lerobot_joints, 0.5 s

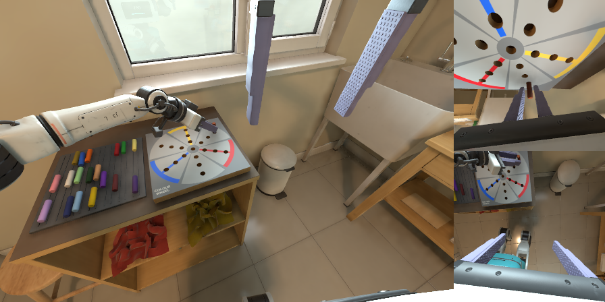R joints 148 35 -108 102 -42 98 -117, 343 -147 324, 0 0 -100, 0 -100 0, 128. L joints 85 19 -93 65 -85 39 -10, 675 -29 58, 42 -57 -71, 80 60 0, 24. Torso joints 260. Base. Camera 150 -12 451, 70 -10 -71, -15 -99 0
{"right_j1.pos": 147.8, "right_j2.pos": 35.0, "right_j3.pos": -108.3, "right_j4.pos": 102.2, "right_j5.pos": -41.6, "right_j6.pos": 98.1, "right_j7.pos": -117.1, "right_grip.pos": 100, "left_j1.pos": 84.9, "left_j2.pos": 18.7, "left_j3.pos": -93.5, "left_j4.pos": 65.4, "left_j5.pos": -85.0, "left_j6.pos": 38.9, "left_j7.pos": -10.1, "left_grip.pos": 19, "t1.pos": 260.0, "forward.pos": 0.0, "left.pos": 0.0, "turn_left.pos": 0.0}

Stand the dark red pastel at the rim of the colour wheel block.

{"right_j1.pos": 147.9, "right_j2.pos": 35.1, "right_j3.pos": -108.3, "right_j4.pos": 102.3, "right_j5.pos": -41.6, "right_j6.pos": 98.1, "right_j7.pos": -117.1, "right_grip.pos": 100, "left_j1.pos": 91.8, "left_j2.pos": 26.2, "left_j3.pos": -96.1, "left_j4.pos": 76.3, "left_j5.pos": -85.8, "left_j6.pos": 48.0, "left_j7.pos": -19.9, "left_grip.pos": 19, "t1.pos": 260.5, "forward.pos": -0.1, "left.pos": 0.0, "turn_left.pos": 0.0}
